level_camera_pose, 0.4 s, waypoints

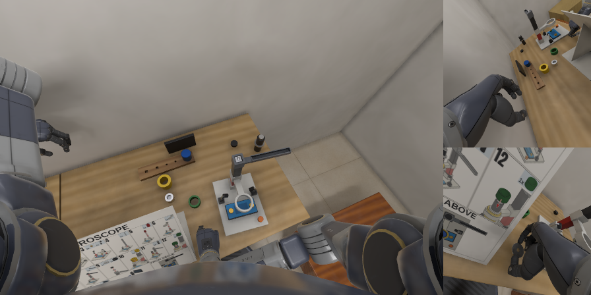R -62 822 53, 0 100 0, -21 0 98, 18, tips 17 24 107, 17 68 108, 6 45 63, -10 42 56, -22 42 51. L -526 551 303, 1 100 1, -90 1 -44, 34, tips 15 -22 124, 24 -71 126, 6 -71 125, -10 -40 66, -21 -39 60. Base. Head 0 60. Camera 854, 0 87 49, 100 0 0
R484705263500600500479500598018t500500500i500500500m500500500r500500500l500500500 L368638326501600501410501456034t500500500i500500500m500500500r500500500l500500500 B500500500 E500500

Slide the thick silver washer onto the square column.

R491674285500600501482499598003t500505498i501493497r500499501 Lt499500500m500499500
